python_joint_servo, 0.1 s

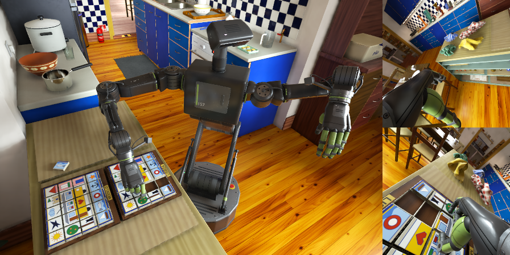R joints 85 49 -94 94 88 -46 -4, 539 -165 30, 0 -1 -100, 66 75 -1, 33, tips 16 14 110, 16 80 110, 6 45 63, -10 42 56, -22 42 51. L joints 51 108 -15 115 106 -83 19, 326 431 311, 0 0 -100, -100 0 0, 96, tips 15 12 123, 21 -106 124, 4 -106 125, -13 -107 122, -28 -104 102. Torso joints 329. Base. Camera 1016 185 813, -75 -23 -62, -32 95 4
right.servo_j([1.485, 0.853, -1.646, 1.641, 1.539, -0.796, -0.067])
right.gripper.move(0.033)
right.move_thumb(0.016, 0.014, 0.110)
right.move_index(0.016, 0.080, 0.110)
right.move_middle(0.006, 0.045, 0.063)
right.move_ring(-0.010, 0.042, 0.056)
right.move_little(-0.022, 0.042, 0.051)
left.servo_j([0.894, 1.892, -0.259, 2.002, 1.857, -1.445, 0.333])
left.gripper.move(0.096)
left.move_thumb(0.015, 0.012, 0.123)
left.move_index(0.021, -0.106, 0.124)
left.move_middle(0.004, -0.106, 0.125)
left.move_ring(-0.013, -0.107, 0.122)
left.move_little(-0.028, -0.104, 0.102)
torso.move(0.329)
base.move(0.000, 0.000, 0.000)

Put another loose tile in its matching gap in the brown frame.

right.servo_j([1.488, 0.855, -1.643, 1.644, 1.541, -0.799, -0.067])
right.gripper.move(0.036)
right.move_thumb(0.016, 0.012, 0.110)
right.move_index(0.015, 0.080, 0.110)
right.move_ring(-0.011, 0.043, 0.055)
right.move_little(-0.021, 0.041, 0.051)
